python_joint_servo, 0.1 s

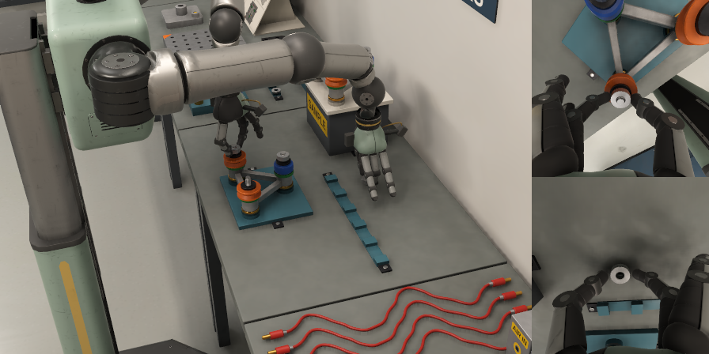R joints 88 -8 -126 48 -60 21 -118, 626 3 22, 1 0 -100, 1 -100 0, 35, tips 0 -27 145, 23 100 132, 0 25 146, -23 100 132. L joints 108 21 -122 138 -61 -7 -117, 318 105 116, 1 0 -100, -74 -67 0, 27, tips 0 23 145, 23 -79 145, 0 -21 147, -23 -78 145. Torso joints 805. Base. Camera 45 -1434 1067, 18 81 -56, 96 -26 -6
right.servo_j([1.532, -0.139, -2.208, 0.835, -1.043, 0.364, -2.064])
right.gripper.move(0.035)
right.move_thumb(0.000, -0.027, 0.145)
right.move_index(0.023, 0.100, 0.132)
right.move_middle(0.000, 0.025, 0.146)
right.move_ring(-0.023, 0.100, 0.132)
left.servo_j([1.890, 0.365, -2.131, 2.416, -1.056, -0.123, -2.046])
left.gripper.move(0.027)
left.move_thumb(0.000, 0.023, 0.145)
left.move_index(0.023, -0.079, 0.145)
left.move_middle(0.000, -0.021, 0.147)
left.move_ring(-0.023, -0.078, 0.145)
torso.move(0.805)
base.move(0.000, 0.000, 0.000)

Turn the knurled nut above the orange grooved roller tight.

right.servo_j([1.519, -0.133, -2.179, 0.824, -1.061, 0.341, -2.085])
right.gripper.move(0.027)
right.move_thumb(0.000, -0.023, 0.145)
right.move_index(0.023, 0.103, 0.129)
right.move_middle(0.000, 0.021, 0.146)
right.move_ring(-0.023, 0.102, 0.129)
left.servo_j([1.895, 0.370, -2.129, 2.421, -1.057, -0.118, -2.048])
left.gripper.move(0.029)
left.move_thumb(0.000, 0.025, 0.144)
left.move_index(0.023, -0.078, 0.145)
left.move_middle(0.000, -0.023, 0.146)
left.move_ring(-0.023, -0.079, 0.145)
torso.move(0.804)
